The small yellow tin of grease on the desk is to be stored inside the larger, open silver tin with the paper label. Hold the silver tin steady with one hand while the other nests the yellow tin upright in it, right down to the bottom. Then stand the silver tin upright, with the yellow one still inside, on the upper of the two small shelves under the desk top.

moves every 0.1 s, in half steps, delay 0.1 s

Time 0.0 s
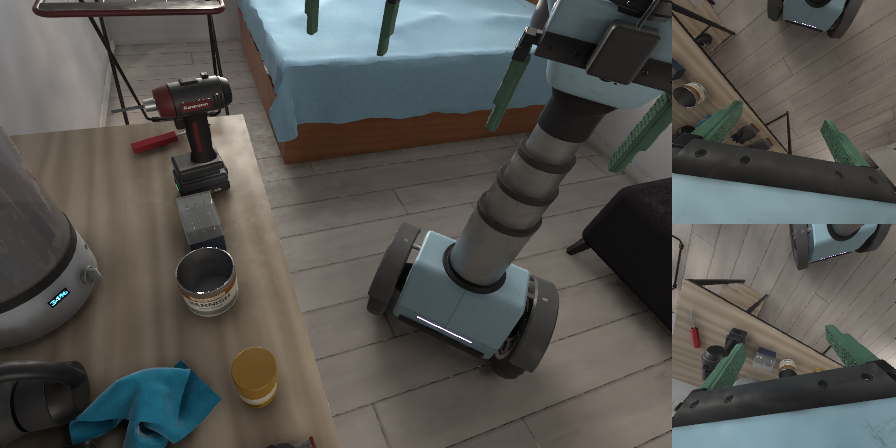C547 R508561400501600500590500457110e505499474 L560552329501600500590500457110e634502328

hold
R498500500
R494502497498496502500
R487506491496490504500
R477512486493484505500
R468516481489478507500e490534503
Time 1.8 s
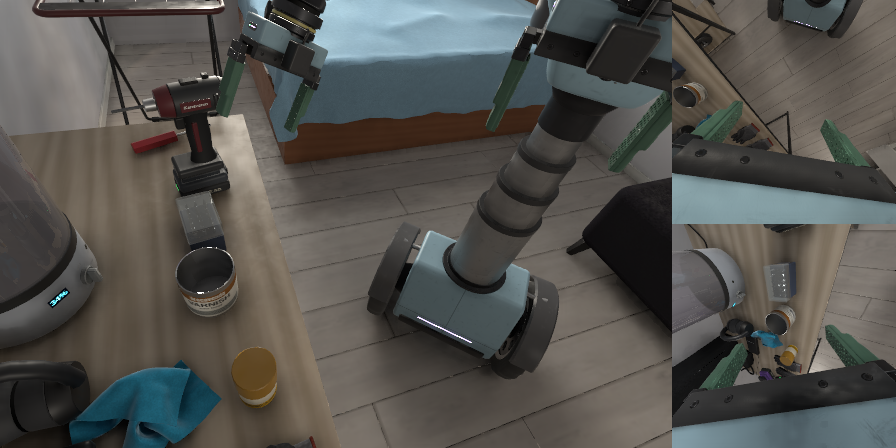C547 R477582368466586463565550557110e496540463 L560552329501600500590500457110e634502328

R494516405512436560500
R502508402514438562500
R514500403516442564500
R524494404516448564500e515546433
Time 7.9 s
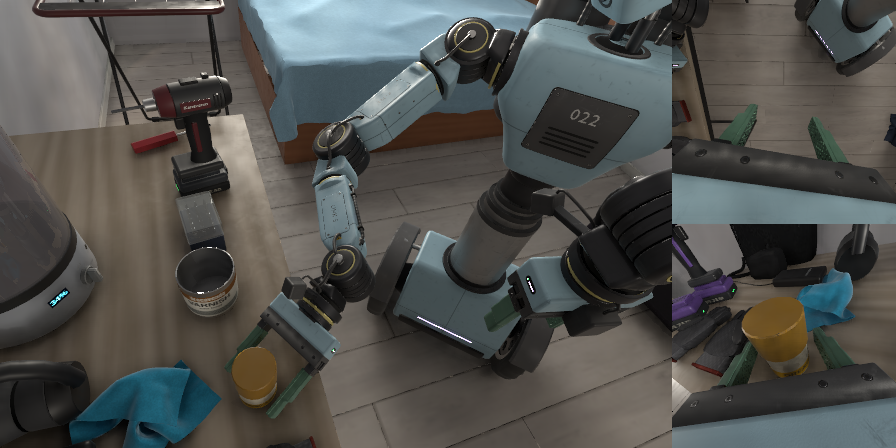C547 R484638292439534428424500565078e513617407 L568602306498599514599500512072e639555322

R500500500500500500460
R500500500500500500460
R500500500500500500460
R500500500500500500460
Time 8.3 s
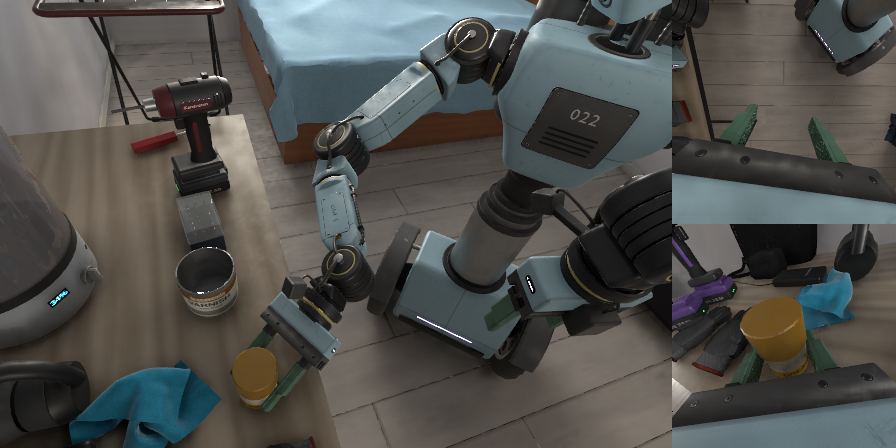C547 R484638292439534428424500565054e513617407 L568602306498599514599500512072e639555322

R500498500500500500490
R500486500500500500490
R500472500500500500490
R500464500
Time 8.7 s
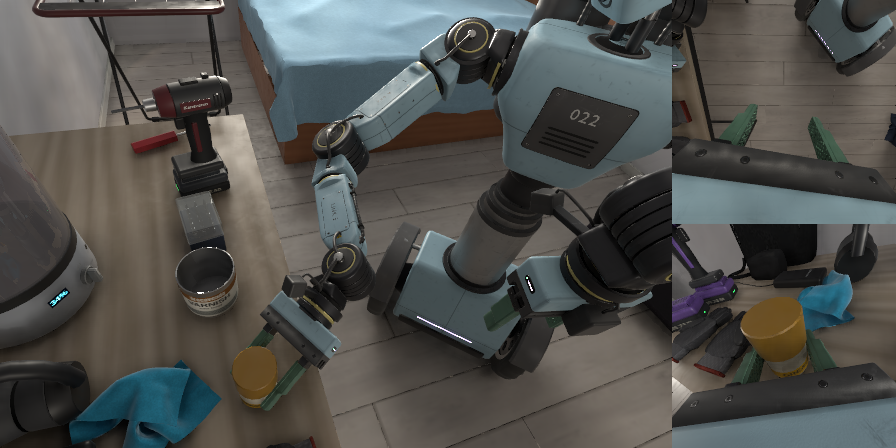C547 R484636292439534428424500565053e513617407 L568602306498599514599500512072e639555322

R500466500
R498478500
hold
hold
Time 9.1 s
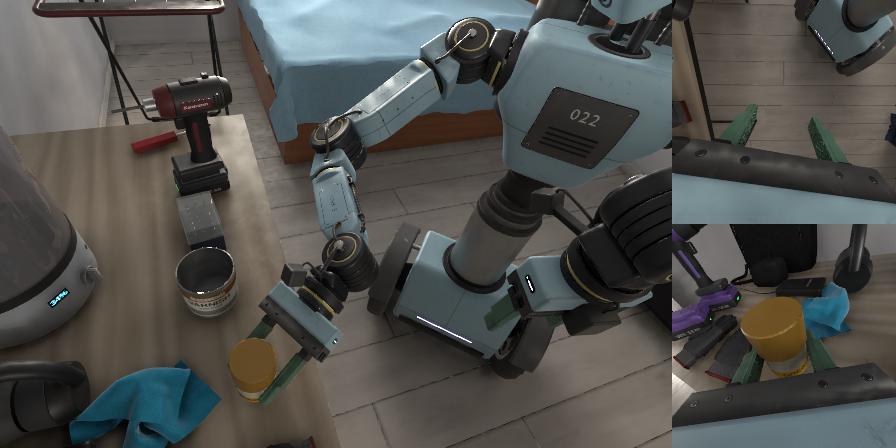C547 R484631292439534428424500565053e511614407 L568602306498599514599500512072e639555323

R502500500
R504500500 L500500500500498500500
R520498504500496500500 L494500501502492500500
R539496508500490500500 L487500505504484500500
R557496514500488500500 L481500508508478501500
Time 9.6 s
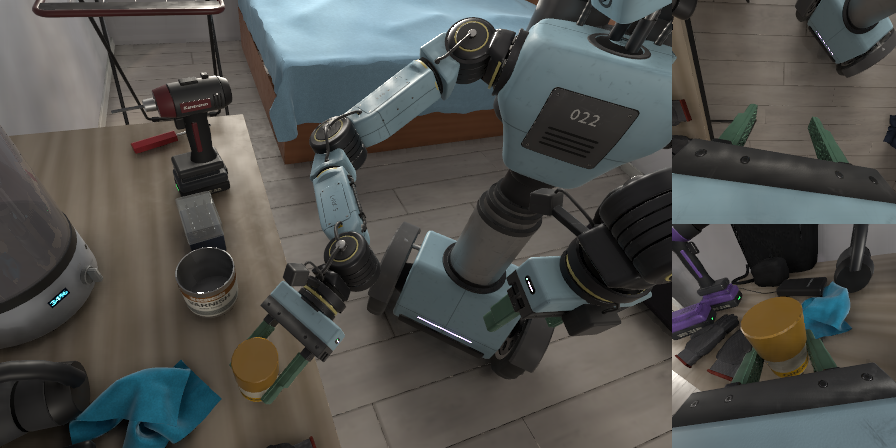C547 R486631292440534428423501564053e511615407 L568602306498599515599500515072e639555323

R569494515500486500500 L479502508512474503500
R581494516500482500500 L475502508516470506500
R589492519500480500500 L473500507517468508500
R592492521500478500500 L471500509517468508500
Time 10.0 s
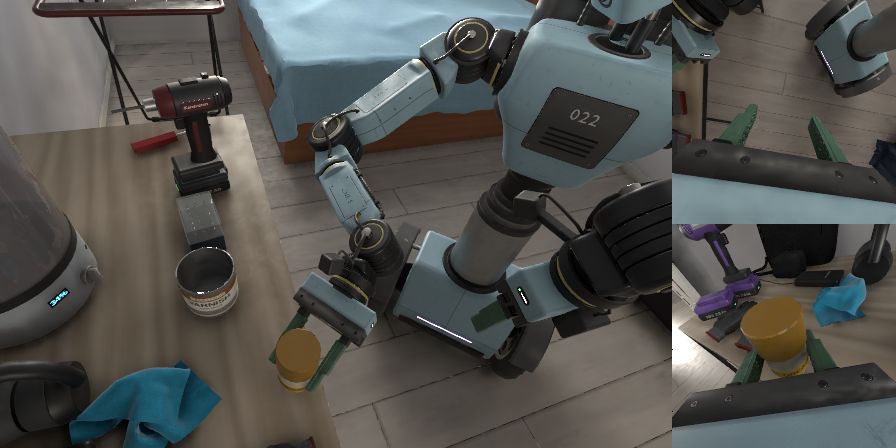C547 R500630296449534421416500555053e510616412 L563602307492597522594500533072e635557324

R593494519500478500500 L471500509517468510500
R593492519500480500500 L471500509517468510500
R593492519500480500500 L471500507517468512500
R593494519500480500500 L471500507515468512500
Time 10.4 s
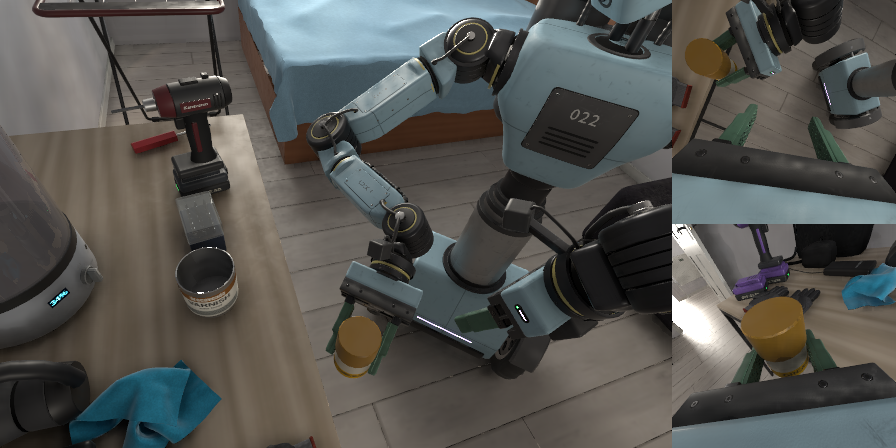C547 R521628301462534414409501541053e509618416 L557602309479593531583500555072e635560324

R589492519500480500500 L471498505513468511500
R577492518500482500500 L474498503511470511500
R565496515500486500500 L478500504509474511500
R551496511500488500500 L482500502505480507500
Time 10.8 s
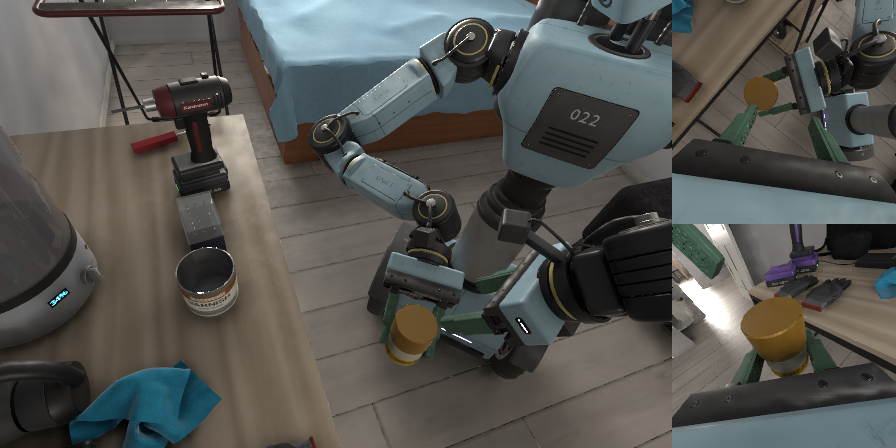C547 R539626305474534410404501527053e510620416 L550602311464587533568500574072e638562321

R535496508500492500500 L488500503502486504500
R518498504500496500500
L500500498
hold
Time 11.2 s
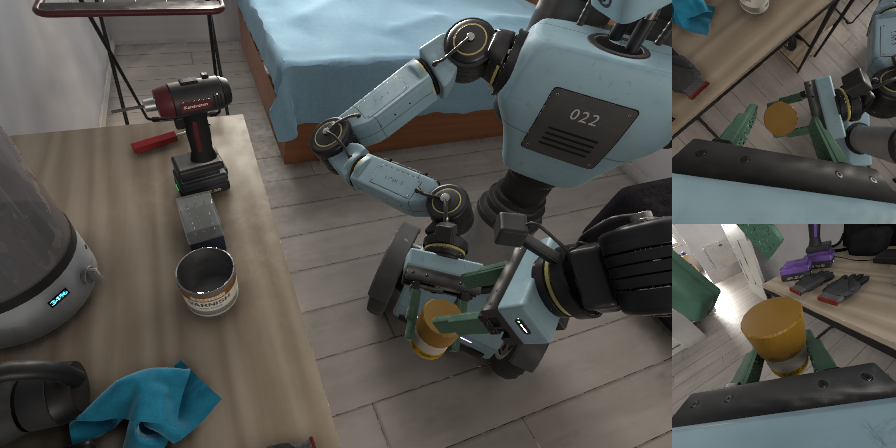C547 R548626307480534408402500522053e511620415 L548602311457585531559500581072e641563320

hold
L498516502
L496534504
R500500500 L497540506
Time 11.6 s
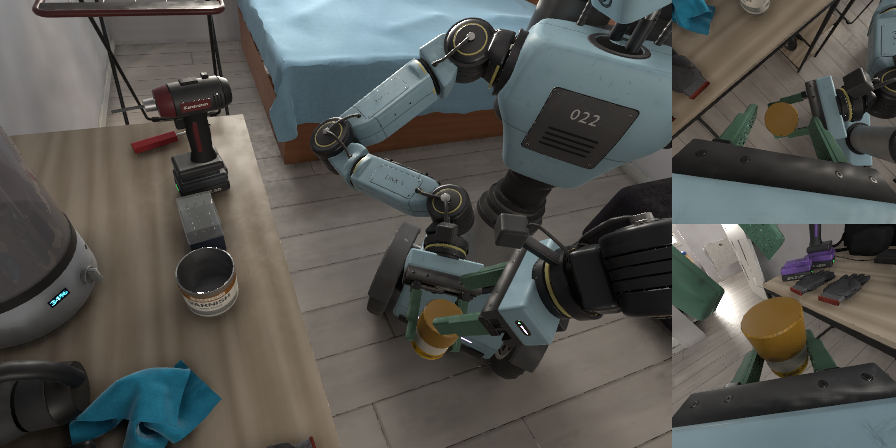C547 R548626307480534408402500521053e511620415 L547603311457585531559500581072e641564320

L500536504
L500528500e502506498
L498524500
L500512502
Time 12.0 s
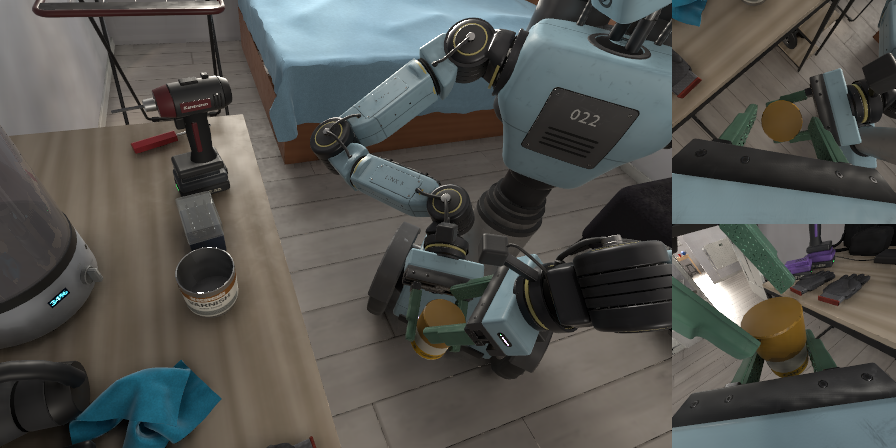C547 R548626307480534408402500522053e511620415 L547611312457585531559500581072e641567319

hold
L500500498
hold
hold
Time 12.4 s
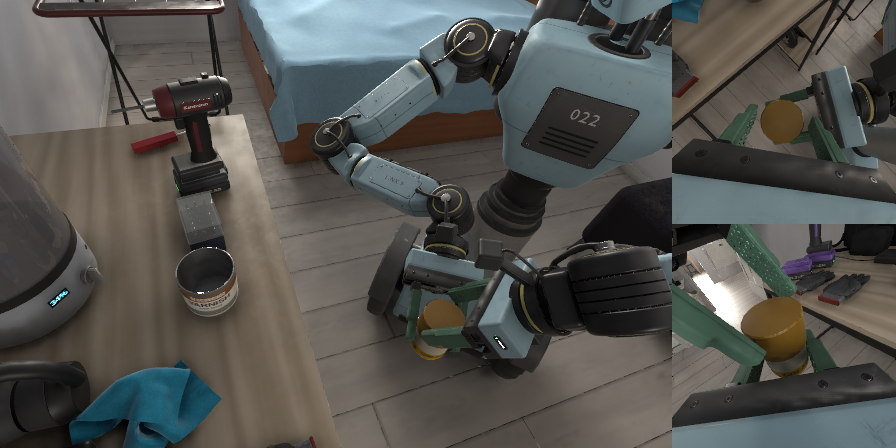C547 R548626307480534408402500521053e511620415 L547613312457585531559500581072e641567319

L500500502500500500460
L500500502500500500460
L500500500500500500460
L502500500500500500460
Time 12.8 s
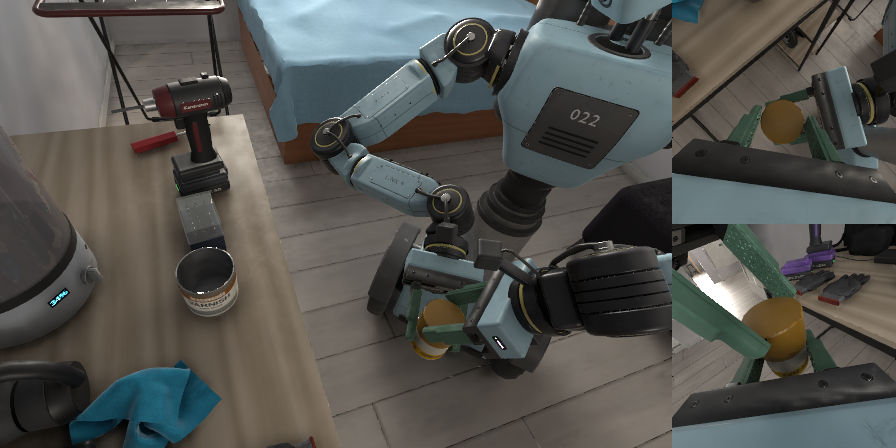C547 R548626307480534408402500521053e511620415 L547613312457585531559500581057e641567319

L502500500500500500490
L502500500500500500490
L500500500500500500490
hold
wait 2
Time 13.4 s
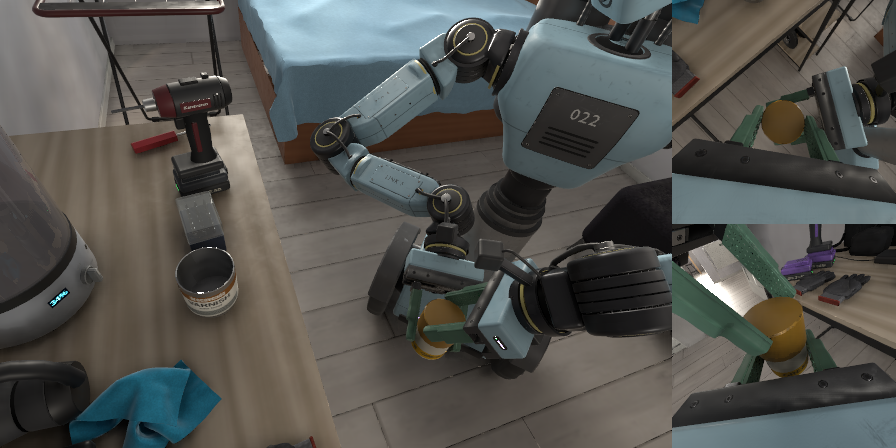C547 R548626307480534408402500521053e511620415 L547613312457585531559500581056e641567319

hold
R500500500500500500540
R500500500500500500540
R500500500500500500540
R500500500500500500532
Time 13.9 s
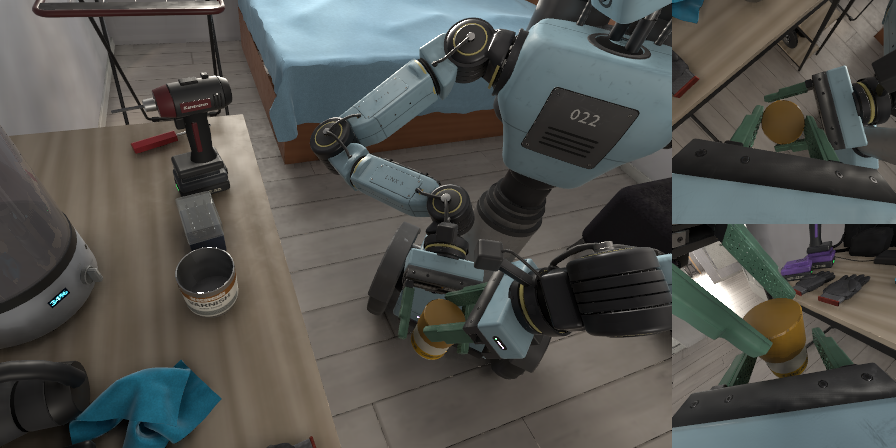C547 R548626307480534408402500521083e511620415 L547613312457585531559500581056e641567319

hold
hold
R503504510 L500490500
R507506527 L500472500
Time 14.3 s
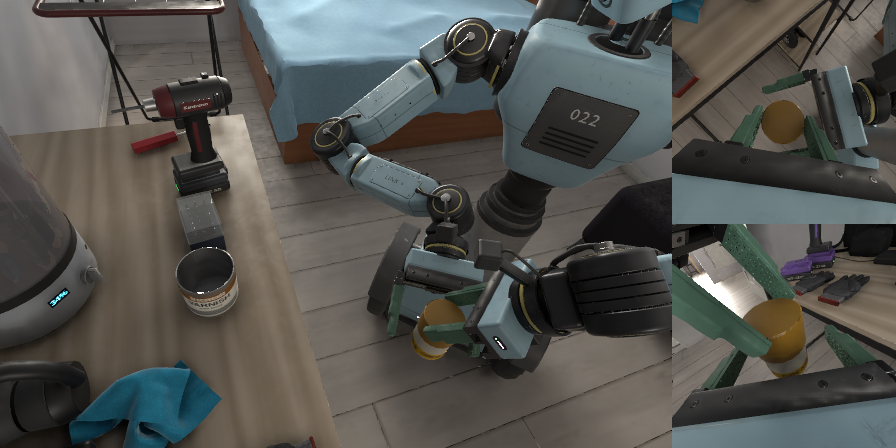C547 R548625307480534408402500521108e511620415 L547613312457585531559500581056e641567319

R506508539 L500452500
R500508544500504500500 L500436500
R482506542500510500500 L500434500
R460500538500518500500 L500436500
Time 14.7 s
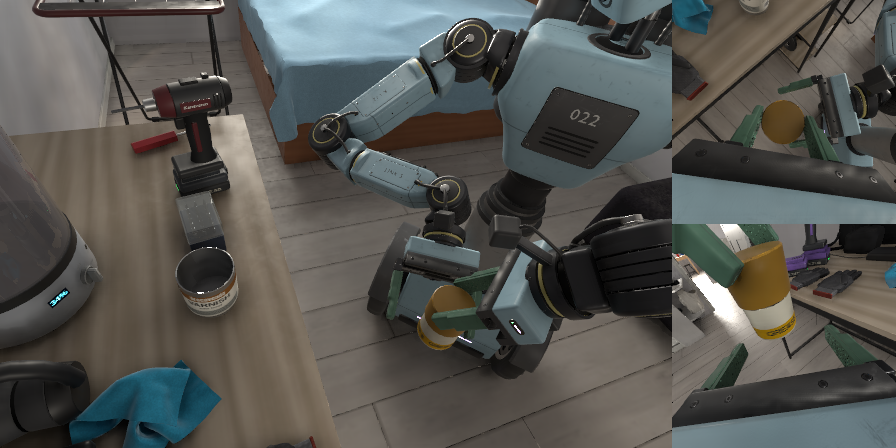C547 R548627316478534409403500523108e510621420 L547602312457585531559501581056e640563320

R438496532500526500500 L500446500
R421492528500532500500 L500456500
R411490525500536500500 L500474502
R409490525502536500500 L500490502
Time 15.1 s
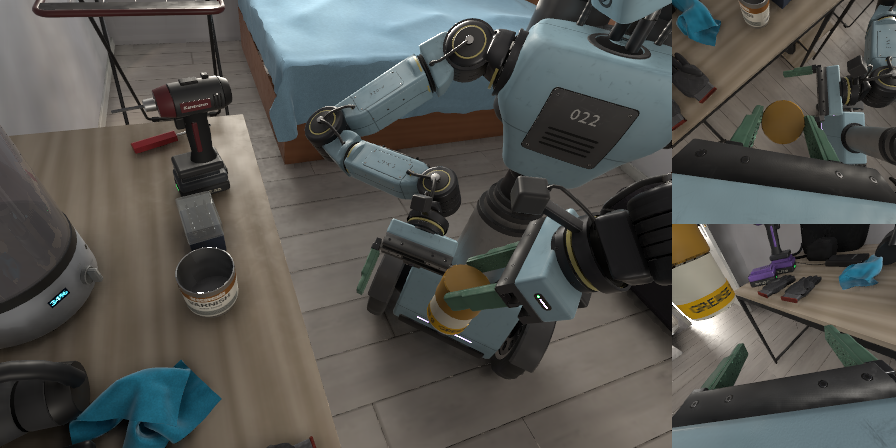C547 R533626323460534415410500543108e508621426 L547591312457585531559501581056e639557322

R409490527500536500500
R411488527500536500500
R411490527500536500500
R411488527500536500500
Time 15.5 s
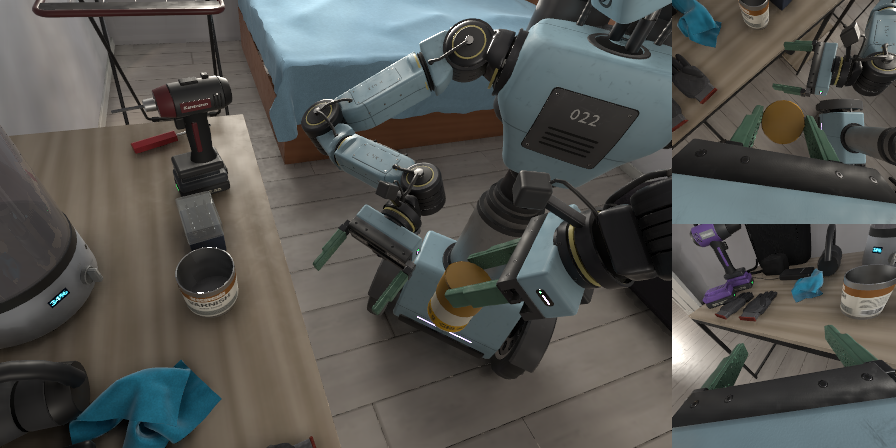C547 R513624328438534429425500566108e506618429 L547590312457585531559501581056e639557322

R411490529500538500500
R411490527500536500500
R411492525500536500500
R411494521500536500500 L500498500
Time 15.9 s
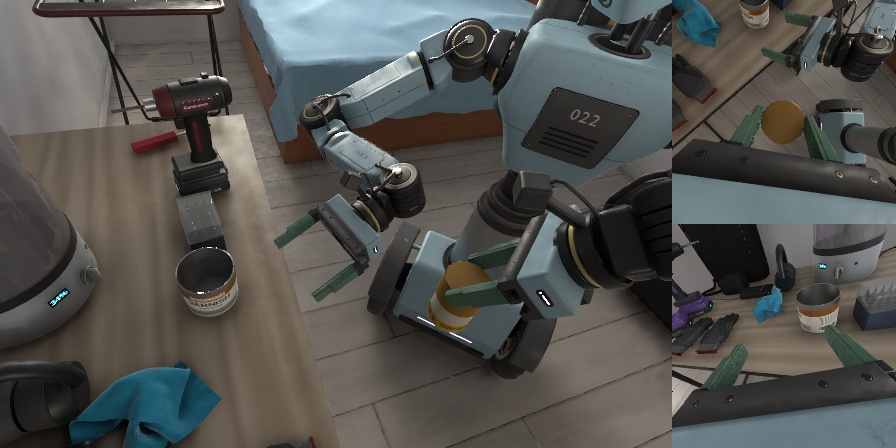C547 R496622333423534446442501582108e504616430 L547590312457585531559501581056e639557322

R418496514500530500500
R427500507500520500500
R439502502500510500500
R454502495
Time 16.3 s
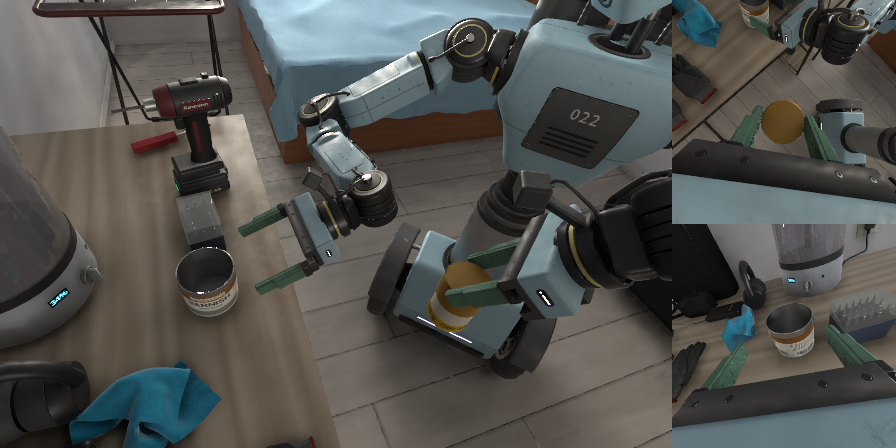C547 R477621336413535464462500592108e504614428 L547590312457585531559501581056e639556322

R473502493
R488502497
hold
hold
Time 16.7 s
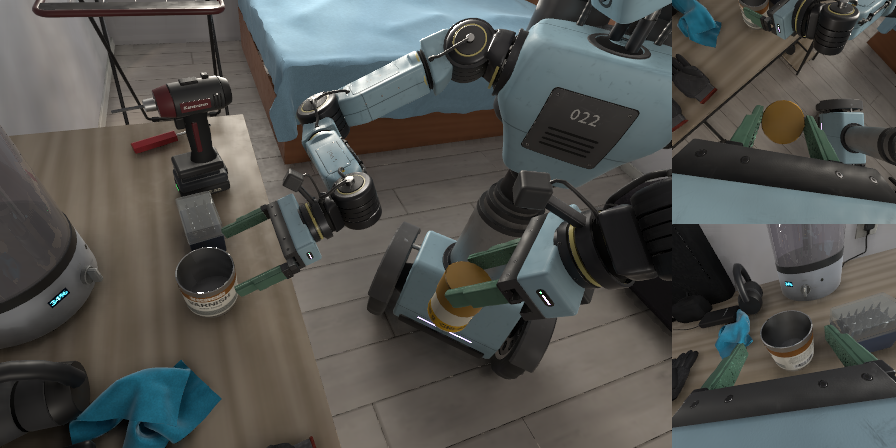C547 R470622336413535465463500593108e503613428 L547590312457585531559501581056e639556322

hold
R484512494
R469526489
R461534486
R461534486
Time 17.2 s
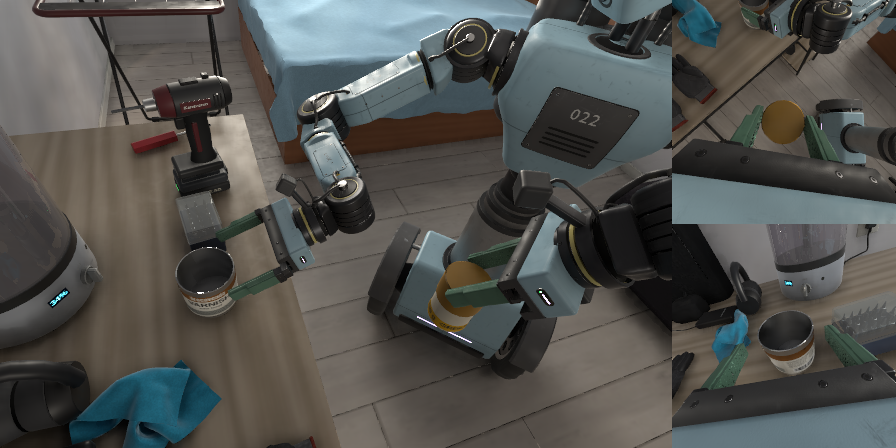C547 R468624335413535465463500593108e503614428 L547590312457585531559501581056e639556322

R465530488
R471526489
R477520492
R481514494
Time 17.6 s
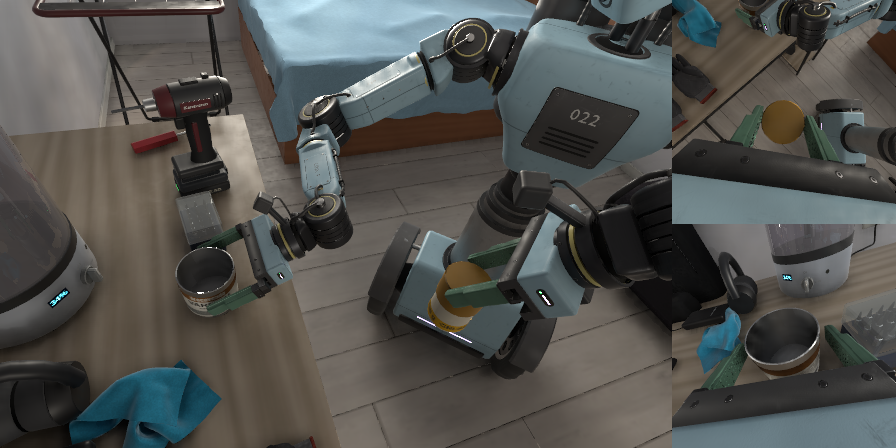C547 R460631332413535465463500593108e504615426 L547590312457585531559501581056e639556322

R488508497
hold
hold
hold
R500500500500500500460
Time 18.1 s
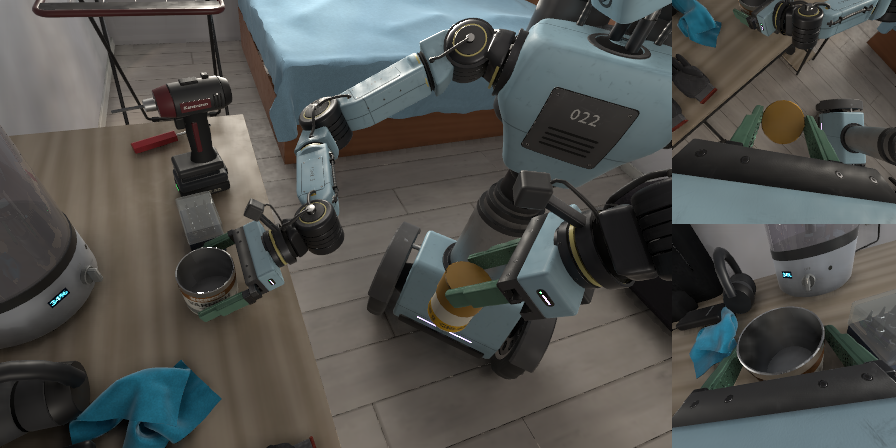C547 R457634330413535465463500593108e504615425 L547590312457585531559501581056e639556322

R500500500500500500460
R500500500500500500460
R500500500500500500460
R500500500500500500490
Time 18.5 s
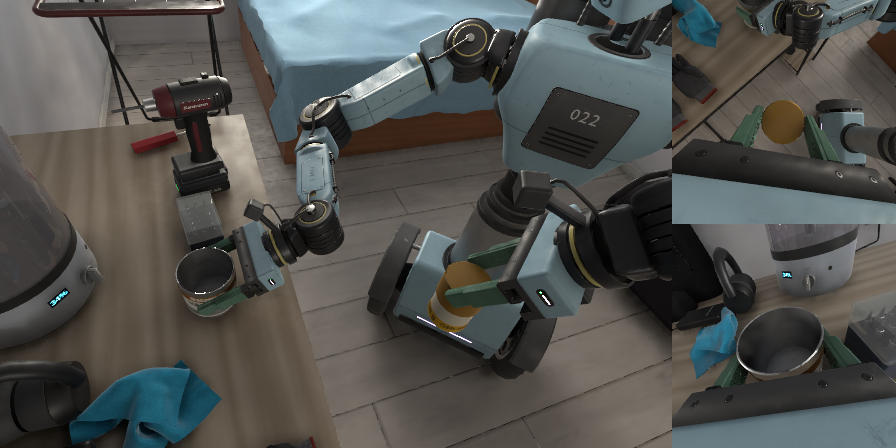C547 R457634331413535465463500593085e504615425 L547590312457585531559501581056e639556322

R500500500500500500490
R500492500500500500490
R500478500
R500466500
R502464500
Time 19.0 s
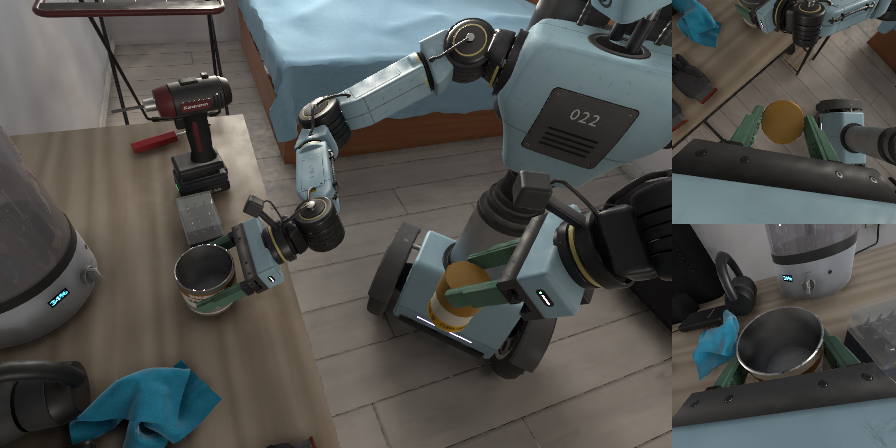C547 R457632331413535465463500593085e504614425 L547590312457585531559500581056e639556322

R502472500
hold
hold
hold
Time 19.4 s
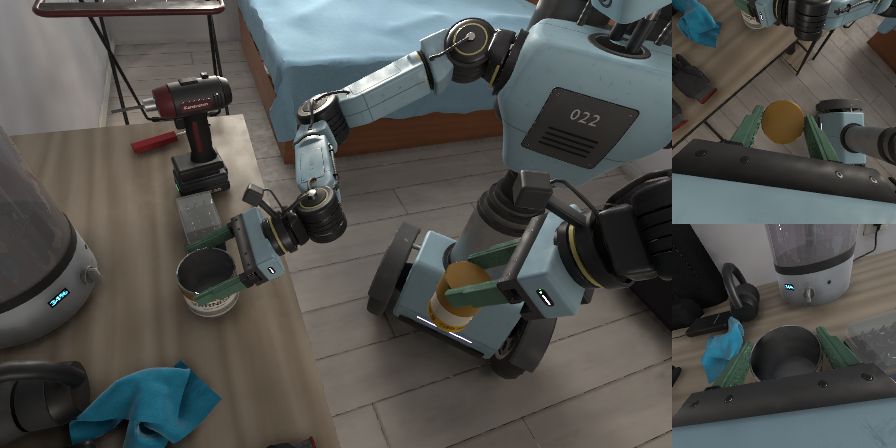C547 R457626331413535465463500593087e503612425 L547590312457585531559501581056e639556322

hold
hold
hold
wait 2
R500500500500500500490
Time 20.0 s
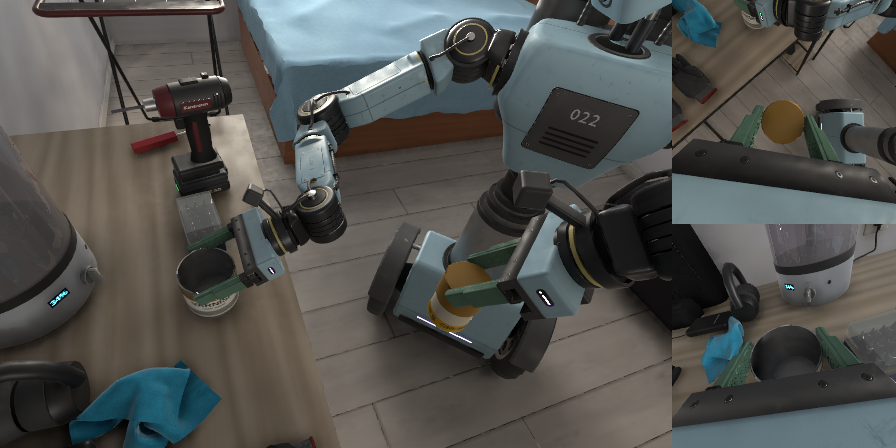C547 R457626331413535465463500593085e503612425 L547590312457585531559501581056e639556322

R500500500500500500523
hold
hold
hold
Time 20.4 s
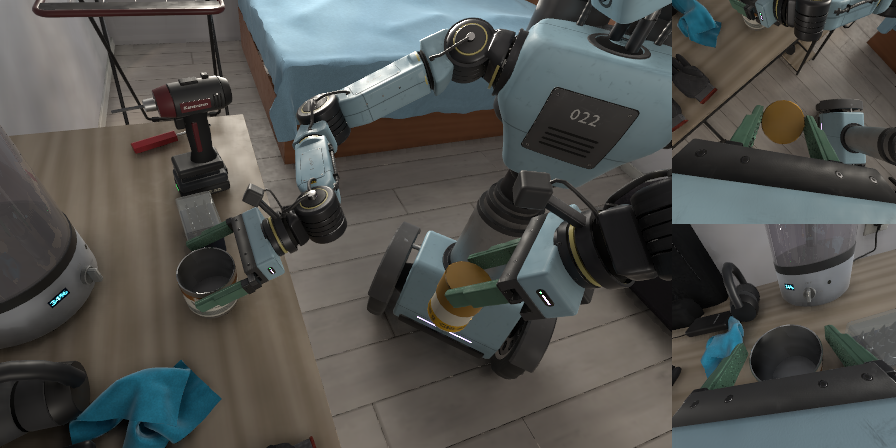C547 R457626331413535465463500593108e503612425 L547590312457585531559501581056e639556322

R500506500
R500522498
R500534498
R500534498
R502524498
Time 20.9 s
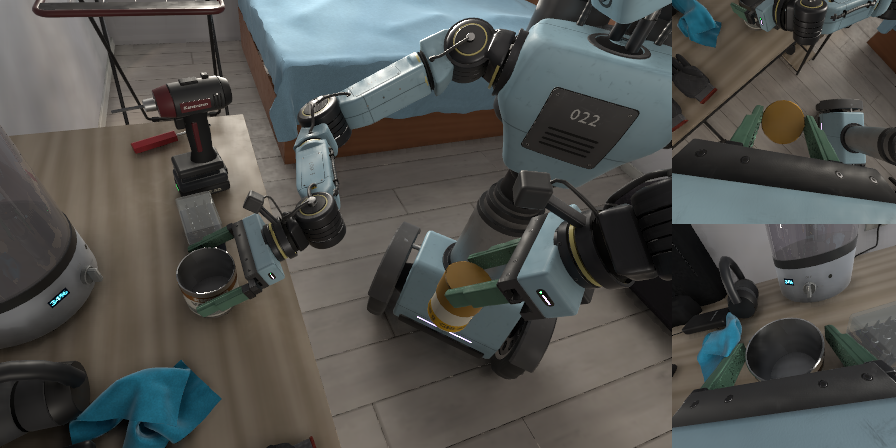C547 R457630330413535465463500593108e504614425 L547590312457585531559501581056e639556322

hold
R500502502
hold
hold
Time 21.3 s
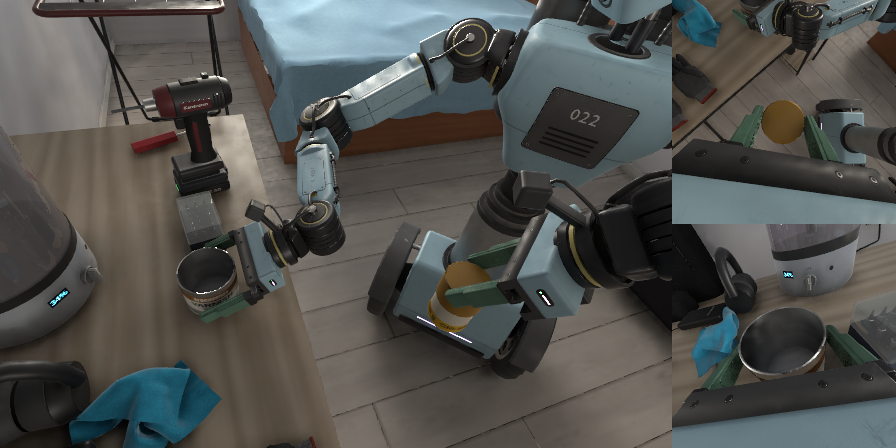C547 R457633330413535465463500593108e505615425 L547590312457585531559501581056e639556322

R500500500500500500460
R500500500500500500460
R500500500500500500460
R500500500500500500460
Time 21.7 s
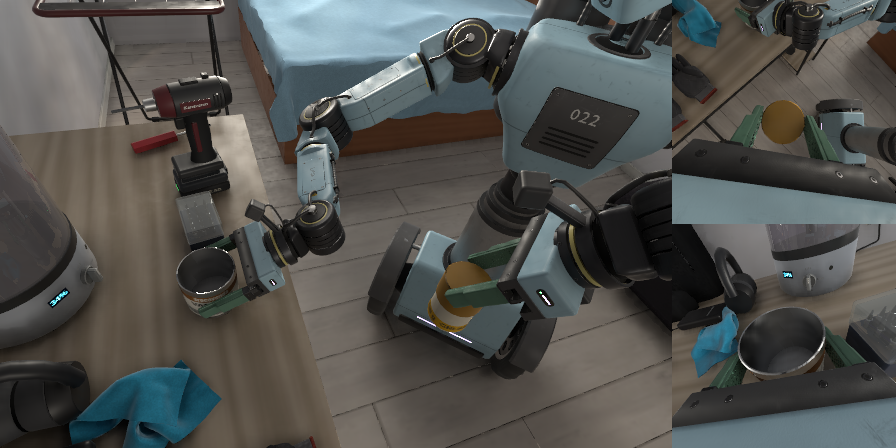C547 R457634330413535465463500593093e505615425 L547590312457585531559501581056e639556322

R500500500500500500490
R500500500500500500490
R500494500500500500490
R500482500
R500468500
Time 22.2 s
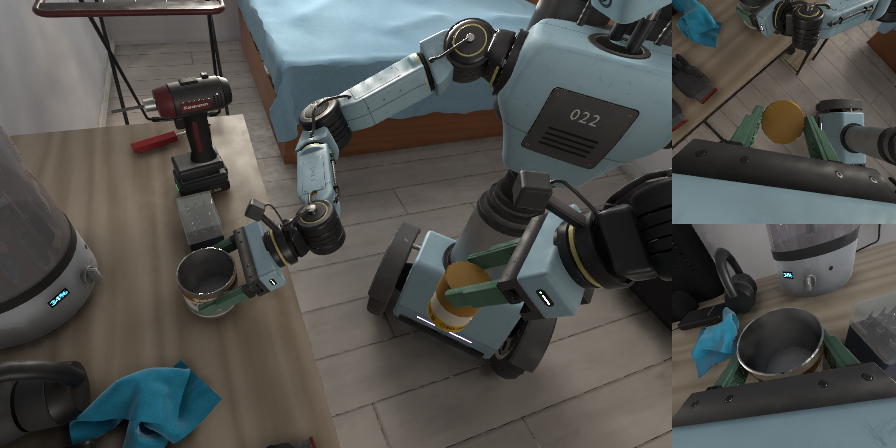C547 R457633330413535465463500593084e504615425 L547590312457585531559500581056e639556322

R500464500
R500470500
R500484500
hold
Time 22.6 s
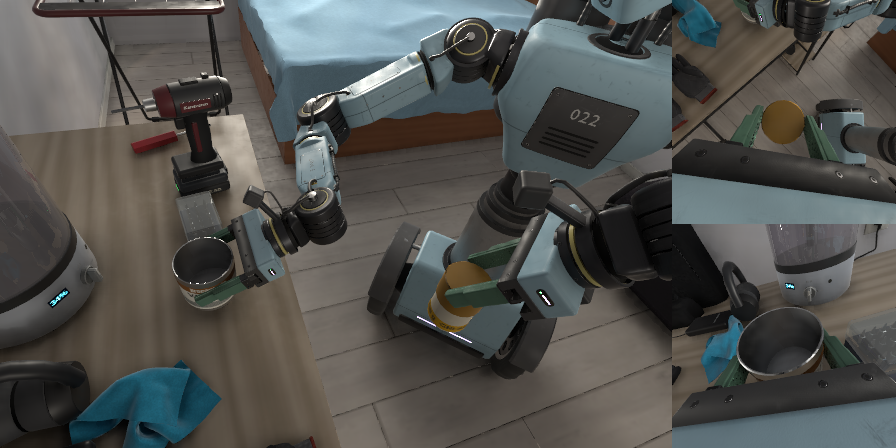C547 R457626330413535465463500593084e503613425 L547590312457585531559501581056e639556322

hold
R519500494500494500500
R537500490500486500500
R552500487500478500500
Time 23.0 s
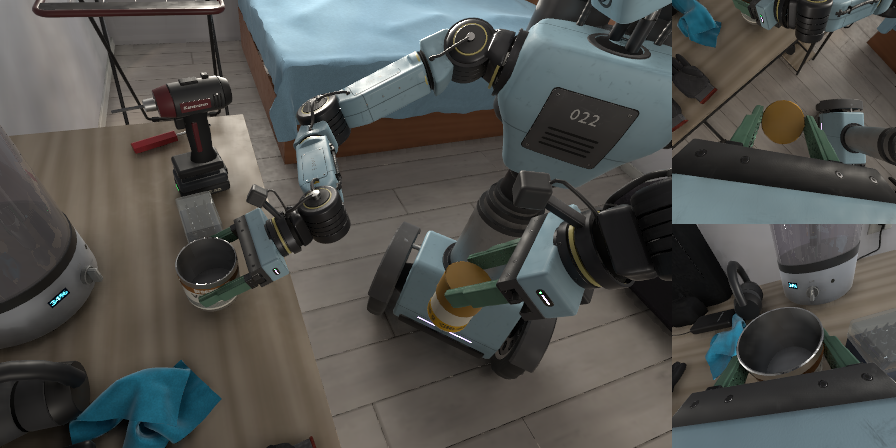C547 R460626329414535462460500592084e503613425 L547590312457585531559500581056e639556322

R564500484500474500500
R576498482500468502500
R583498478500466500500
R585500478500466500500
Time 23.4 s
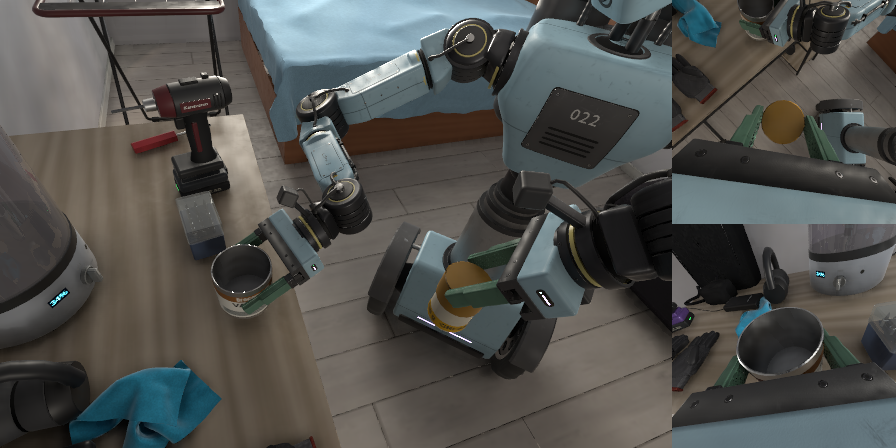C547 R475626326424534445441500581084e502613430 L547590312457585531559500581056e639556322

R589500479500464500500
R588500481500464500500
R586498481500464500500
R587498479500464500500
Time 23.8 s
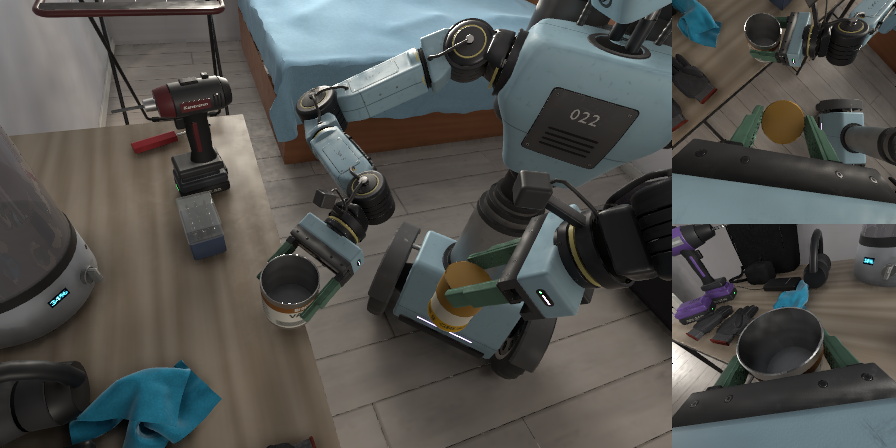C547 R494626322441534427422500562084e502613433 L547590312457585531559500581056e639556322

R587498479500464500500
R587498479500464500500
R589500477500464500500
R587500477500466500500
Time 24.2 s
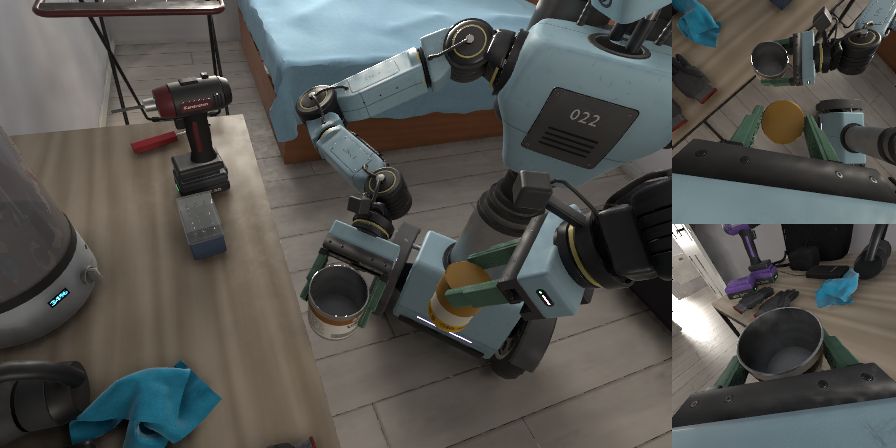C547 R513625317463534414408500539084e502613433 L547590312457585531559501581056e639556322

R589500475500468500500
R587498473500480500500
R587500471
R579502472e540538444
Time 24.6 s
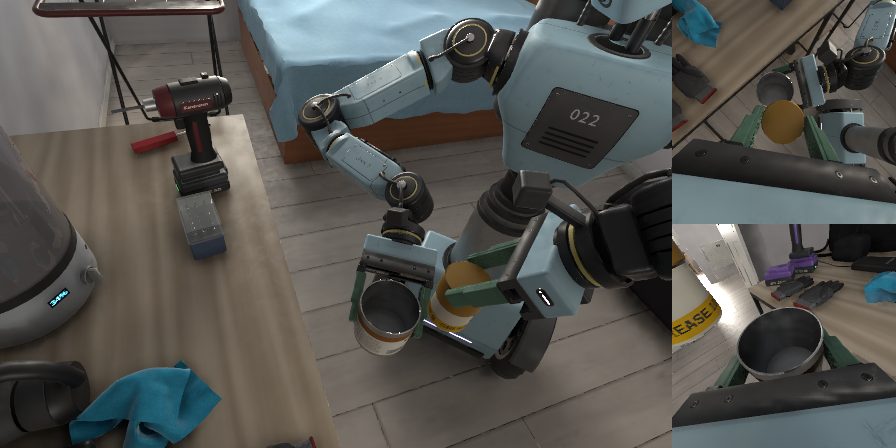C547 R530625312480534408402500522084e504615427 L547590312457585531559501581056e639556322

R567500477
R550500481500500498500
R536500486
R519500492
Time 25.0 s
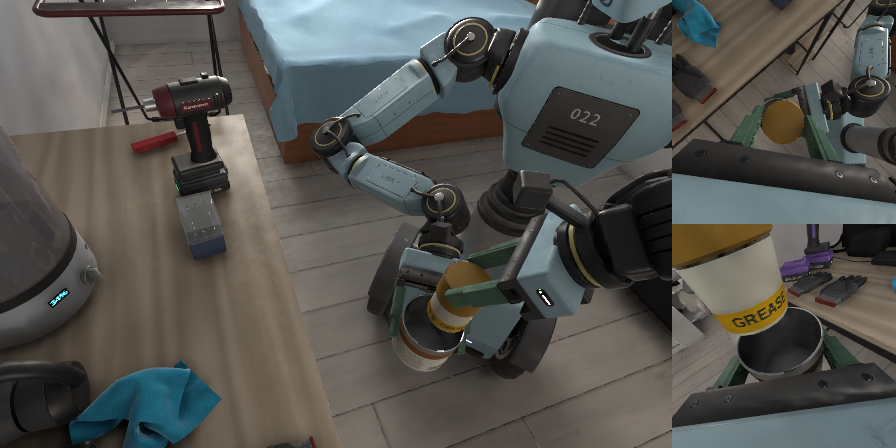C547 R546625306480535408402500521084e512621416 L547590312457585531559501581056e639556322

hold
hold
hold
L500520500
L498542500
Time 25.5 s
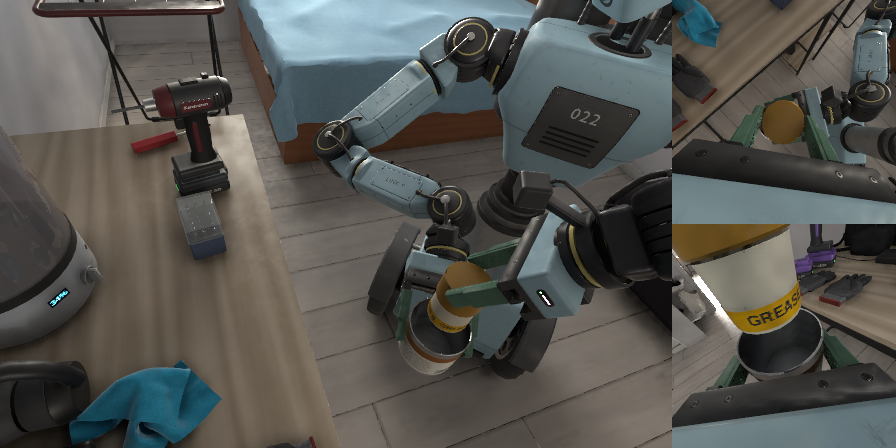C547 R548625306480535408402500521084e513622414 L547590312457585531559500581056e639556322

L498556498
L500556500
L500556500
L500554500
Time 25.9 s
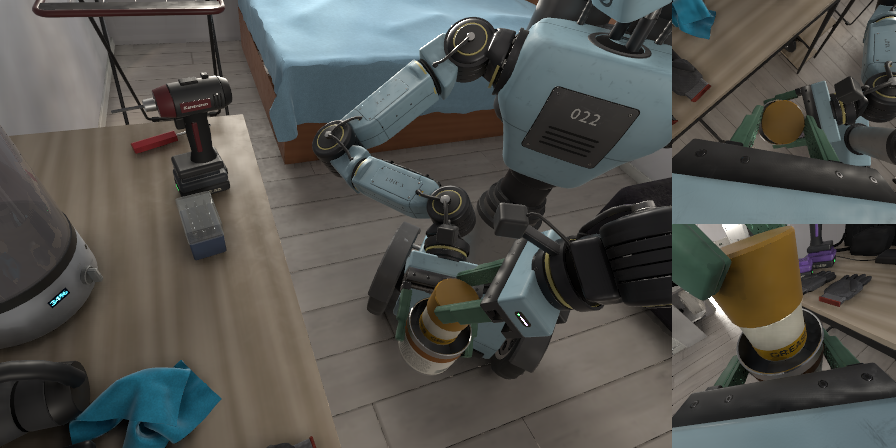C547 R548625306480535408402501521084e513622415 L547600312457585531559500581056e640562320

L500548498
L500538500
L500526500
L500522500
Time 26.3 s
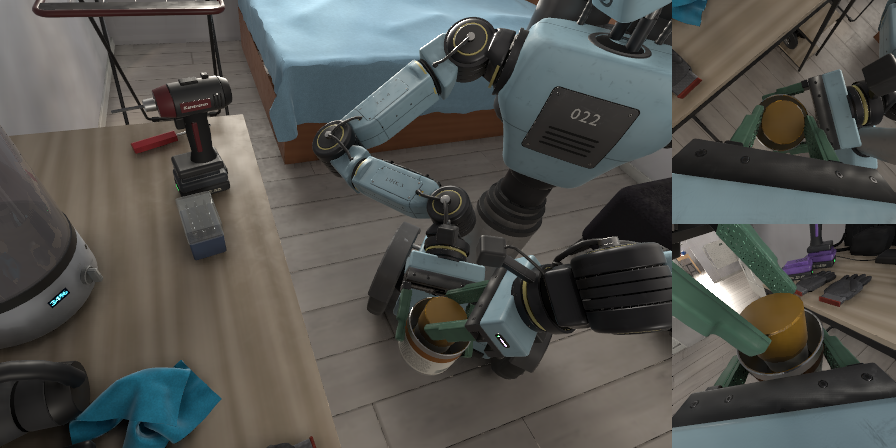C547 R548625306480535408402500521084e513622415 L547612312457585531559500581056e641567319

L502516500
L502512500
L500506500
hold
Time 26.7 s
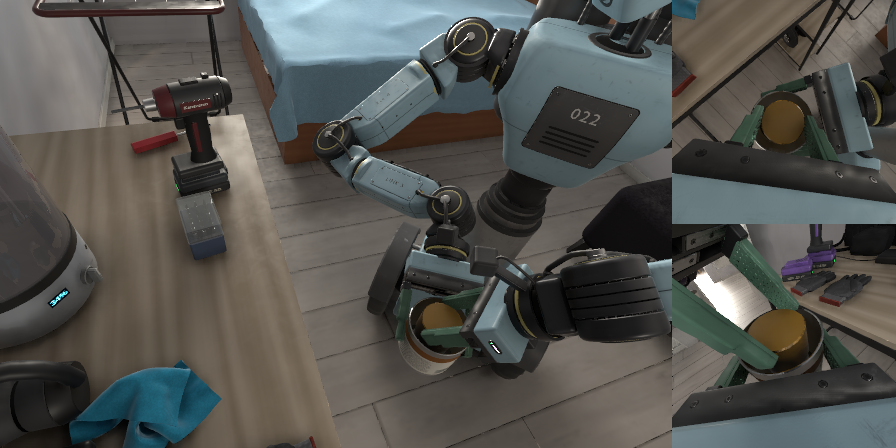C547 R548625306480535408402500521084e513622415 L547616312457585531559500581056e641569319

hold
hold
L500500500502500500510
L500500500502500500503
hold
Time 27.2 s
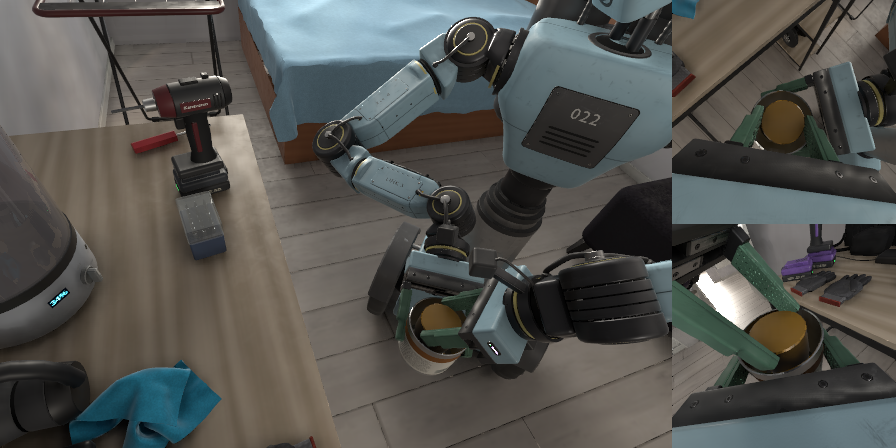C547 R548625306480535408402501521084e513622415 L547616312457585531559500581060e641570319

R502498500
L500494500
L500484500
R500500500 L500474500
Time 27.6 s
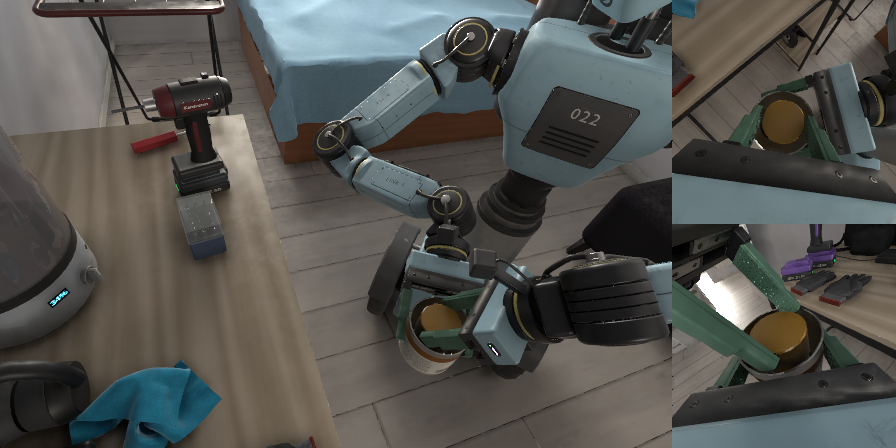C547 R548625306480535408402501521084e513622414 L547616312457585532559500581059e641570319

L500472502
L500478502
L500488500
hold
